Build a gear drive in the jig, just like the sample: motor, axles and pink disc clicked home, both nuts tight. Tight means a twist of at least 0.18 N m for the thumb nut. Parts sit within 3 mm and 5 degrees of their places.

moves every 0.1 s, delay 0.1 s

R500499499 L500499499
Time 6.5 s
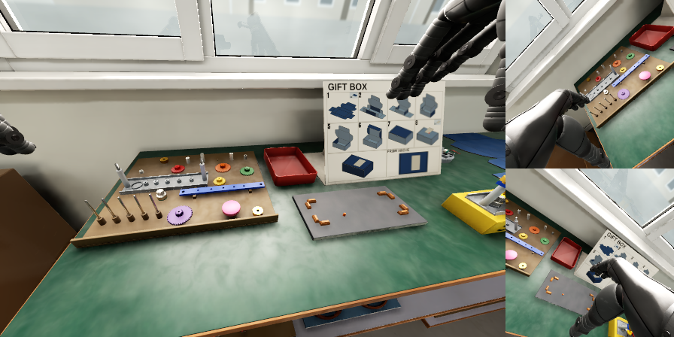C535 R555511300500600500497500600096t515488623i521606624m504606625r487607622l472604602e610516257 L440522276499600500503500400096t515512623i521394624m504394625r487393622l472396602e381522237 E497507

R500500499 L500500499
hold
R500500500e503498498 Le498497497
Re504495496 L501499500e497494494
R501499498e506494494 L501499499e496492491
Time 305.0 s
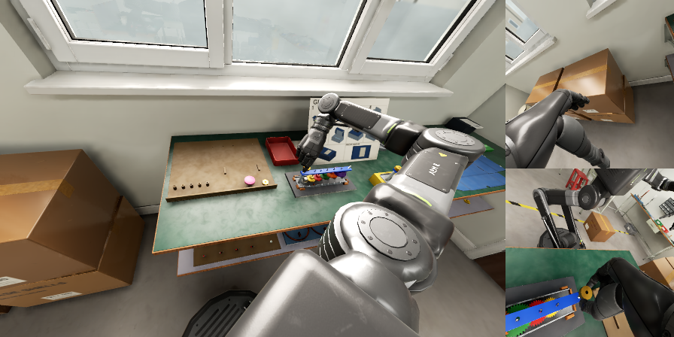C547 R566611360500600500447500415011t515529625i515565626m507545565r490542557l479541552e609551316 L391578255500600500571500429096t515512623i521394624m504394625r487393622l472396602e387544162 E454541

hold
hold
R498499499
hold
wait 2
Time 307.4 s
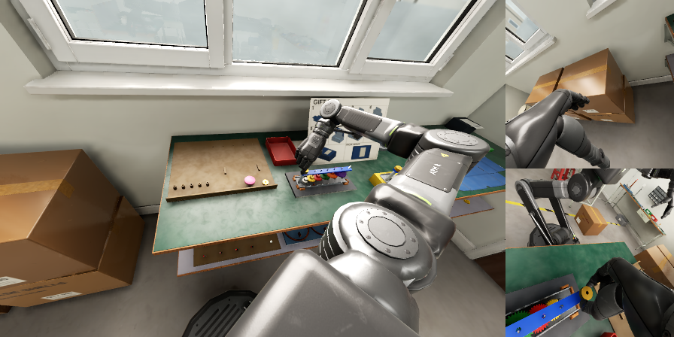C547 R566615360500600499430500428011t514529625i515565626m507544566r490542559l478540554e610551315 L391578255500600500571500429096t515512623i521394624m504394625r487393622l472396602e388544161 E454541

R501499498500551500500t503510497i501491497m500501499r500500499l501501499
R500499498500553500500t503511497i501490497m500501498r500501498e521493458
R500499499500552500500t504512497i502488497m500501498l500501498
R499499499501552500500t504513497i502487497m500500498r500501498
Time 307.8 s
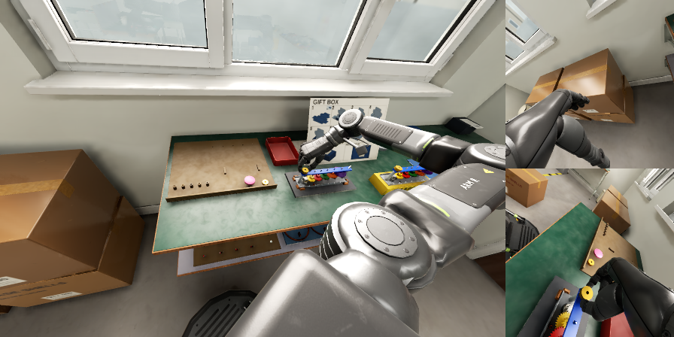C547 R566615361501600499400501494011t514529624i515564625m507545565r490543558l479541553e618548300 L391578255500600500571500429096t515512623i521394624m504394625r487393622l472396602e387544162 E454541

R499499499501550500500
R499499498501544501500l500500499
R499500499500538500500i502488496
R499500499500534500500
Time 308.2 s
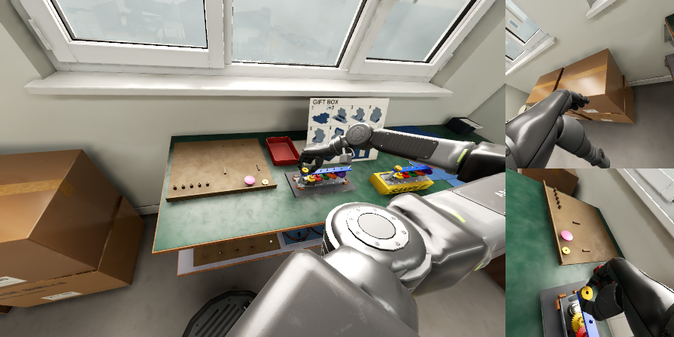C546 R566615361500600500418500558010t514529624i515564626m507545563r490543556l478542551e621538287 L391578255499600500571500429096t515512623i521394624m504394625r487393622l472396602e387544162 E454541

R498499499500525500500
R498499499501518500500
R498499499501514500500e483470512
R498499498500513501500
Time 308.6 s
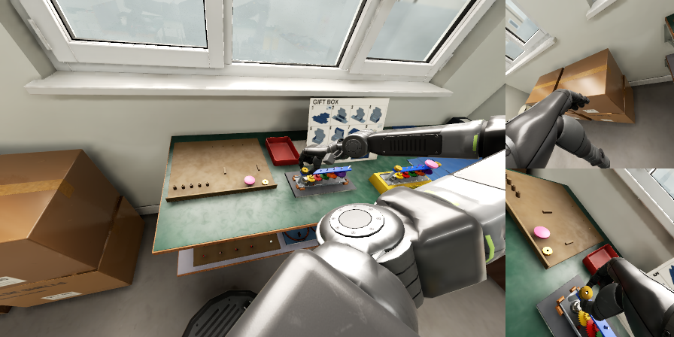C547 R567615361501600500443500582010t514529625i515564625m507545563r490543556l478542551e615520290 L391578255499600500571500429096t515512623i521394624m504394625r487393622l472396602e387544162 E454541

R498499498500513501500
R498499499500513500500
R497499499500513500500t505512497
R497499499500514500500
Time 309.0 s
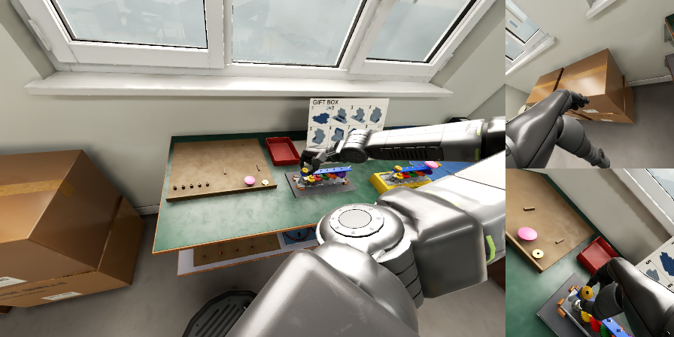C546 R567615361500600500459500591010t514530624i515565625m507545563r490543556l478542551e615520289 L391578255499600500571500429096t515512623i521394624m504394625r487393622l472396602e387544162 E454541

R498500499499525500500
R497500499499538500500
R497499500500547499500
R497499500501550499500
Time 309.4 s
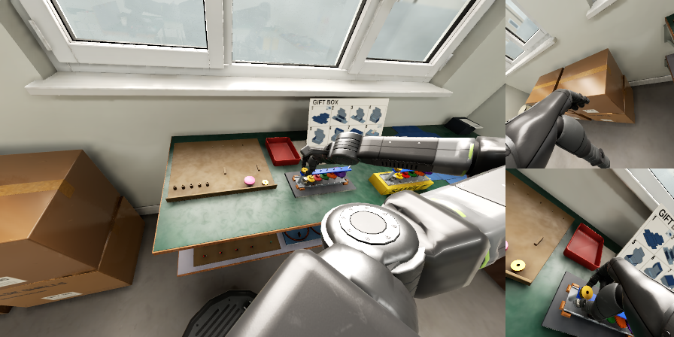C546 R567615361499600499500501600010t515530625i515565625m507545563r490543556l478542551e620531288 L391578255499600500571500429096t515512623i521394624m504394625r487393622l472396602e387544162 E454541

R497499501501552499500
R497499501500552499500
R498499501500552499500
R498499500500552499500
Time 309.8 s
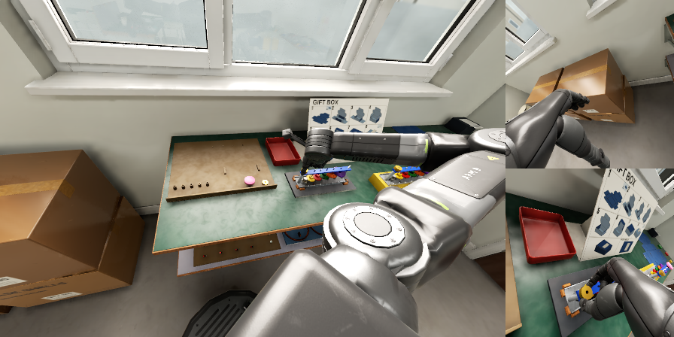C546 R567615361499600500567501574010t515530625i515565625m507545563r490543556l478542551e616541303 L391578255499600500571500429096t515512623i521394624m504394625r487393622l472396602e387544162 E454541

R498499500500552499500
R499499500499552499500
R499499500499537499500
R499499500500517499500
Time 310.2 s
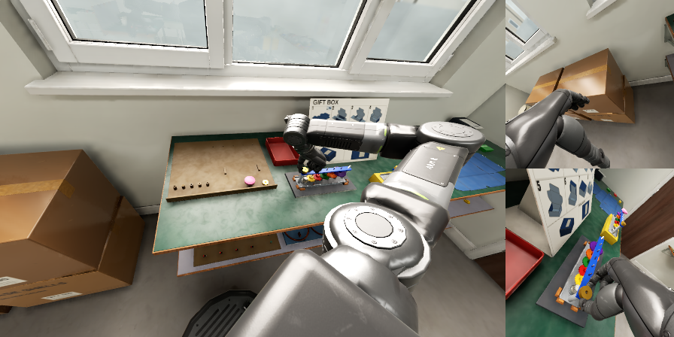C546 R566615360499600499599501511010t516529625i515564625m507545563r490543556l478542551e607548318 L391578255500600500571500429096t515512623i521394624m504394625r487393622l472396602e388544162 E454541

hold
R500499500500501500500i501489498r500500499
Rt502508498i500493499
R500499500500500500500t501505499i500495499r500500501l500500501
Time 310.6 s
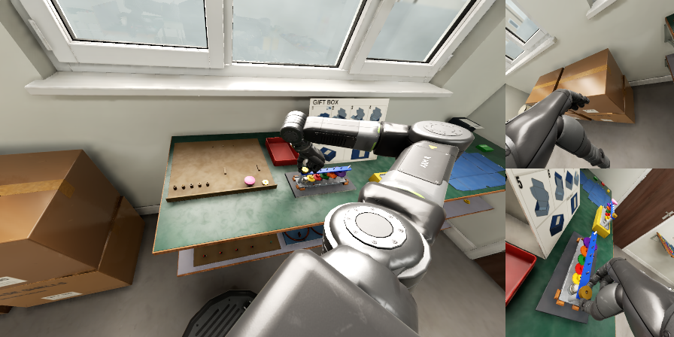C546 R566615360500600500600500503010t516529625i515564626m507545563r490543556l478542551e605550321 L391578255500600500571500429096t515512623i521394624m504394625r487393622l472396602e387544162 E454541

R500499500500499500500t501502499i501497499r500500501
R500499500500497500500t501500500i500500499l501500500
R500498500500481500500t500499500i500501500r500500499l500500499
R500496500500460501500t500499500i500501500
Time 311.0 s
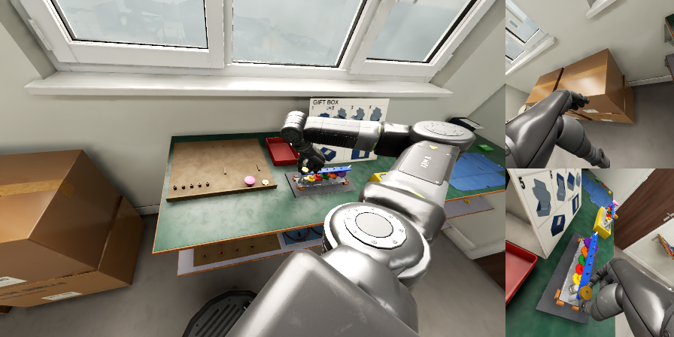C546 R566615360500600499600500508013t516528625i515566626m507545563r490543557l478542551e605549320 L391578255500600500571500429096t515512623i521394624m504394625r487393622l472396602e387544162 E454541

R499494499500448501500t500498500i501502500e525483465
R499493499501444500500t500496500i500503500e526480457
R499495499501444500500t500497500i500503500e524478452
R500498499501444500500i500501500m500500502r500499502l501500501e521476448
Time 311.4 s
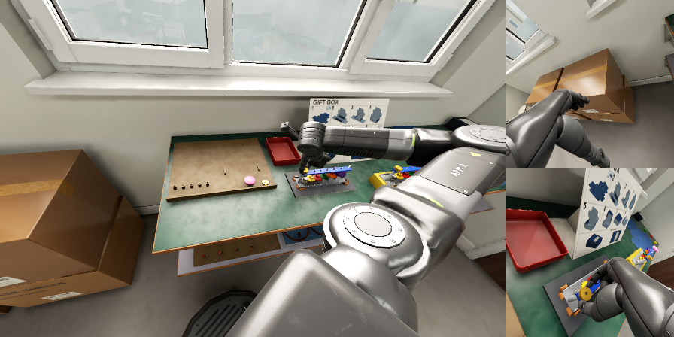C546 R566614361500600499575501566016t516526625i515568626m507545563r490543556l477542551e614543308 L391578255500600500571500429096t515512623i521394624m504394625r487393622l472396602e387544162 E454541

R500499499500443501500t499500500m500499506r500497503l501498505
R499499498500443501500r500498506l501499504
R499498499501454501500m499500506r500499504l501498506
R500498500501469501500m499500505
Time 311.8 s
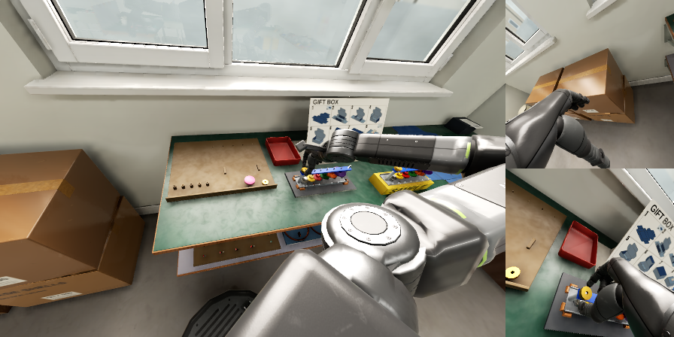C546 R566613360501600499494501600018t515524625i515569626m507544569r490540560l478540555e620532289 L391577255500600500571500429096t515512623i521394624m504394625r487393622l472396602e387544162 E454541

R500499501500478501500m500499503r500500502l500499504
R500499501500480501500m500500502r500500502l500500502e492481502
R499499500500481501500m500500502r500500502
R500499500500481501500r500500502
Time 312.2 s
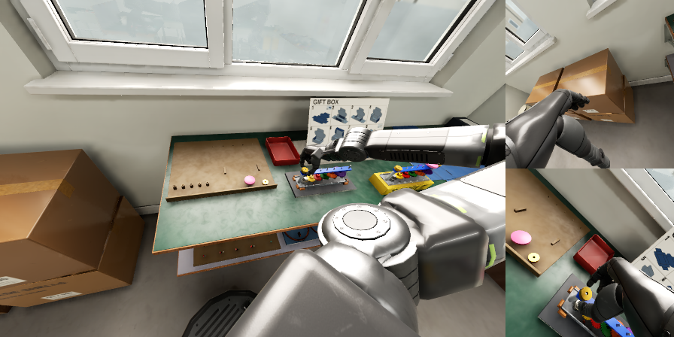C547 R566613360500600499461501592017t515524625i515569626m506543572r490540563l478539559e617523287 L391578255500600500571500429096t515512623i521394624m504394625r487393622l472396602e387544162 E454541

R500499501501482500500r500500502
R500499502501484500500r500500502
R499499500500484500500
R500500499500484500500
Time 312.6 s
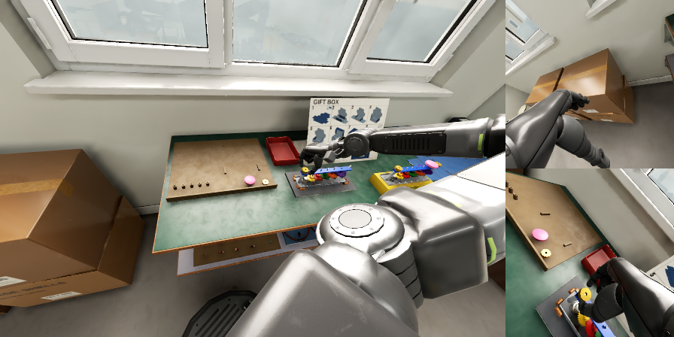C547 R567613361500600500440500580017t515524625i515569626m506543574r490540565l478539559e615519289 L391578255500600500571500429096t515512623i521394624m504394625r487393622l472396602e388544162 E454541

R499500499500484500500
R498499499500484500500
R499499499500483500500
R499500500500473500500
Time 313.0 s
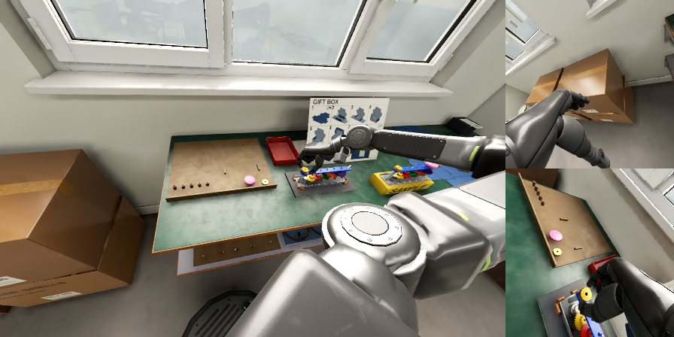C547 R566613360500600500423500564017t515524625i515569626m506543574r490540566l478539559e620532285 L391577255500600500571500429096t515512623i521394624m504394625r487393622l472396602e387544162 E454541

R499500500500460500500
R499499500500450500500
R500499500500446500500l500500501
R499500500500443500500
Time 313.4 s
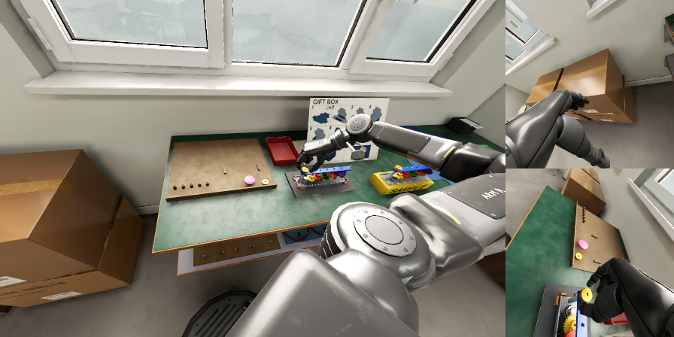C547 R566613360499600500400499509017t515524625i515569626m506543574r490540566l478539559e621545291 L391577255499600500571500429096t515512623i521394624m504394625r487393622l472396602e387544162 E454541

R499502500500444499500
R499504500500444499500
R500504500500444499500
R500503500500458499500
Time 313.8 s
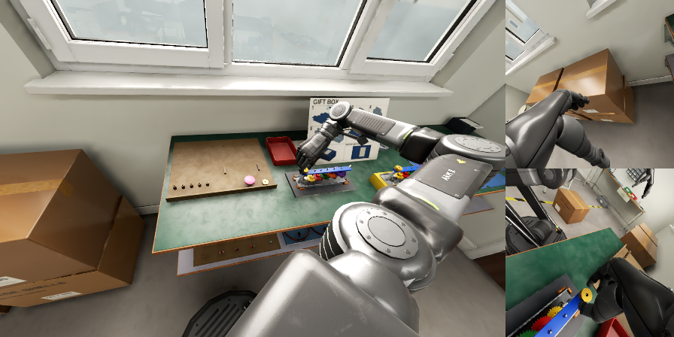C547 R566614360499600500425499434017t515524625i515569626m506543574r490540566l478539560e613550309 L391577255499600500571500429096t515512623i521394624m504394625r487393622l472396602e387544162 E454541

R500501499499479499500
R500500499
hold
hold
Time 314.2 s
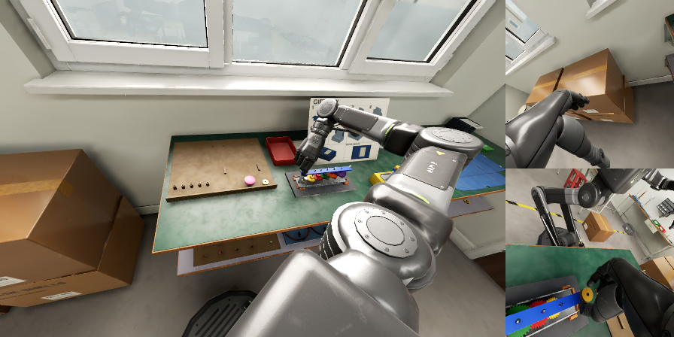C547 R566615360499600499447499415017t515524625i515569626m506543574r490540566l478539560e608551317 L391577255500600500571500429096t515512623i521394624m504394625r487393622l472396602e388544161 E454541

hold
R500500500501501499500t500505500i500496500
R500500500502502499500t500504499i500496499
R500499499501503499500t500509498i500492498m500500498r500500498l501500498
R499498499500506499500t500502500i500499500m500501500r499500500l501500500
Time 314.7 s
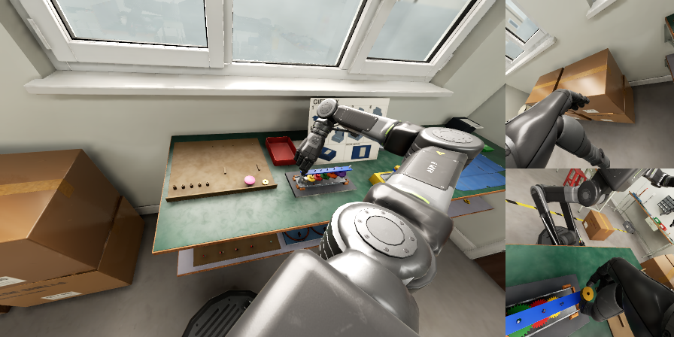C547 R566615360500600500446500416014t515526625i516568626m506543574r490540566l478539560e608551317 L391577255500600500571500429096t515512623i521394624m504394625r487393622l472396602e387544162 E454541

R499499499500524500500t500505499i500495499l500500499
R499499499501544500500t501509498i501491498m500500498r500500498l500500498
R501498499501554500500t501512497i501489497m500500497e524494461
R500498499501556501500m500500497r500500497l501501497
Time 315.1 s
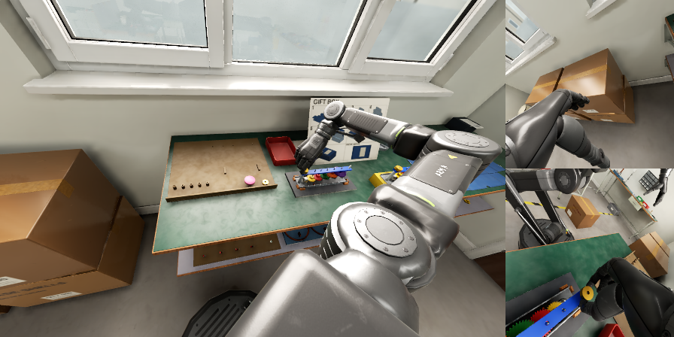C547 R566615360501600500427501432011t515528624i515565625m506544573r490540565l479539559e613549311 L391577255500600500571500429096t515512623i521394624m504394625r487393622l472396602e388544161 E454541

R500499499501556501500m500500497r500500497
R500499499501556501500m500500497l501501498
R500498499501553501500m500500497r500500497l500500498
R500498499501551500500t503511497m500500497l500500498
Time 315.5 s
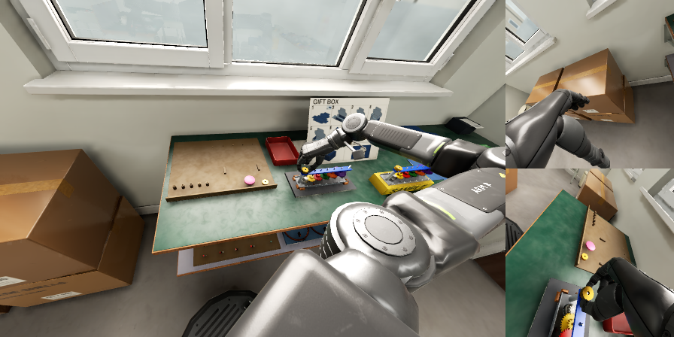C547 R566615361501600500401501515010t514529624i515564625m506544569r490540561l479540555e620544293 L391577255499600500571500429096t515512623i521394624m504394625r487393622l472396602e387544162 E454541

R499498499501540500500m500500497r500501497l500500498
R498498499501524501500
R498499500501515501500m500500497r500501498l500501498
R500499500500513500500t502508498i501492498m500501498r500501498
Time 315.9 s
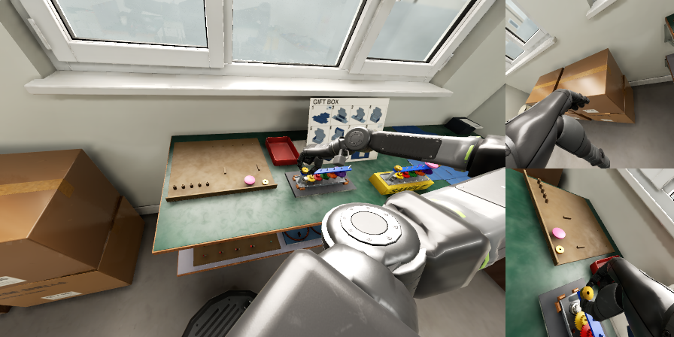C547 R566615361501600500425500566010t515529624i515564625m507544565r490541558l479540553e620531287 L391577255499600500571500429096t515512623i521394624m504394625r487393622l472396602e387544162 E454541

R500498500500513500500t502505499i501496499
R499498500500513500500t501504499m500500501r500501500e487473509
R499499500501513500500m500500502r500500502l501500501e483470512
R499499499500512500500m500500503l501500502e484475511
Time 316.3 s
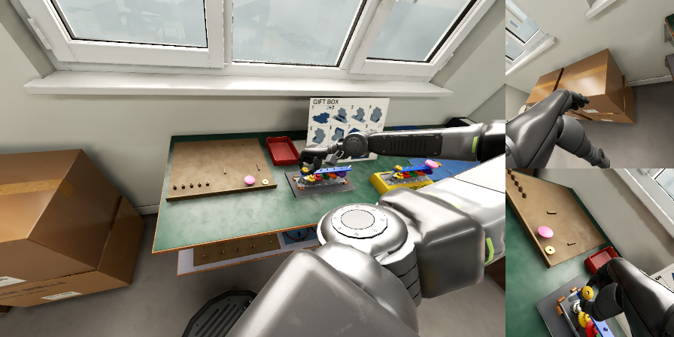C547 R567615361501600500437500577011t515529624i515565625m507545563r490542557l478541552e616521290 L391577255499600500571500429096t515512623i521394624m504394625r487393622l472396602e387544162 E454541

R498499498499512500500m500500502
R499499499500517500500e511515491
R499499500501522500500t502505499i500494499
R500498501501525500500t503506499i501493499
